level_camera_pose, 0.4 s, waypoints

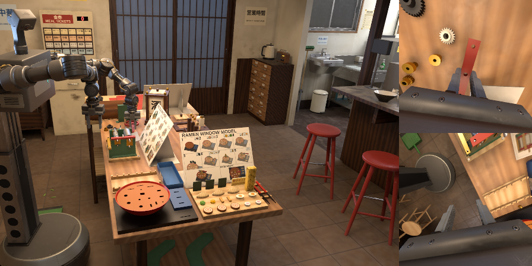R -544 659 1646, -1 100 1, 100 1 5, 49. L -446 874 2185, 1 100 1, 99 -1 15, 21. Base. Camera 941, 2 38 93, 100 -4 0
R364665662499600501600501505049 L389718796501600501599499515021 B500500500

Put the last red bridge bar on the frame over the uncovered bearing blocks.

R364665661 L378698774500600500585500448001
